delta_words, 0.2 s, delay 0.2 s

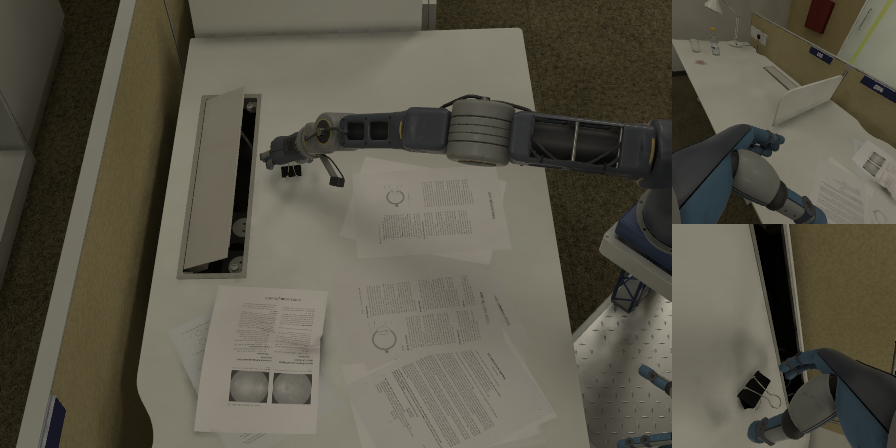R -170 1373 1143, -3 87 50, -100 0 -7, 66, tips 12 0 104, 20 79 105, 5 79 105, -9 34 55. L 333 1082 462, -69 53 49, 34 -35 87, 81, tips 13 10 103, 18 -89 104, 3 -89 105, -11 -90 102. Camera 2193, -4 81 58, 100 5 0

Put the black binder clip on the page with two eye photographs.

R down 25 tipaway 0 close 1t500500500i500500500m500500500r500500500 L right 0 tipaway 0
